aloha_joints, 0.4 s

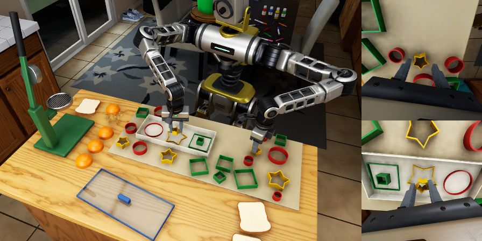R joints 107 11 -117 83 -69 69 -146, 469 -22 1004, -1 0 -100, 50 -87 -1, 31. L joints 113 73 -122 122 -90 78 -46, 355 310 992, 0 0 -100, -100 5 0, 53. Torso joints 479. Base. Camera 1139 438 1843, -60 -39 -69, -54 84 -1
[1.966, 1.275, -2.133, 2.128, -1.570, 1.358, -0.803, 0.48, 1.863, 0.184, -2.049, 1.444, -1.201, 1.208, -2.545, 0.28, 0.479, 0.000, 0.000, 0.000]

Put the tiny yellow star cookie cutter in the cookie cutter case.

[1.955, 1.271, -2.136, 2.125, -1.578, 1.347, -0.800, 0.48, 1.858, 0.186, -2.053, 1.447, -1.206, 1.202, -2.542, 0.19, 0.479, 0.000, 0.000, 0.000]
